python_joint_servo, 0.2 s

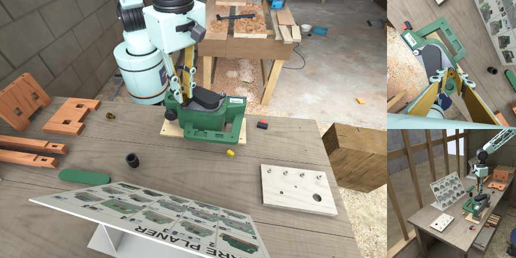R joints 56 23 106 0 51 167, 413 -570 207, 0 0 -100, -68 -73 0, 25. Torso joints 18. Camera 535 -1018 582, -13 62 -77, 99 16 -4
arm.servo_j([0.981, 0.398, 1.855, 0.003, 0.889, 2.909])
arm.gripper.move(0.025)
torso.move(0.018)

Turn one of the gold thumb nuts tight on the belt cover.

arm.servo_j([0.981, 0.396, 1.852, 0.003, 0.894, 2.909])
arm.gripper.move(0.035)
